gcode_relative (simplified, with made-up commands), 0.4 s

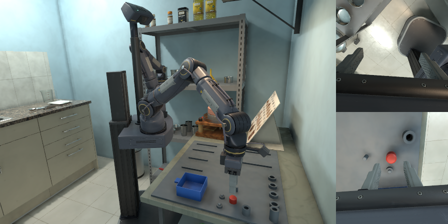R 378 -648 79, 0 0 -100, -41 -91 0, 44. L 97 412 211, 0 0 -100, 30 -95 0, 110. Base. Camera 180 -1244 503, -2 97 -25, 100 1 -5

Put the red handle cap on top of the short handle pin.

T1 G91 G1 X1.3 Y0.6 Z-30.7
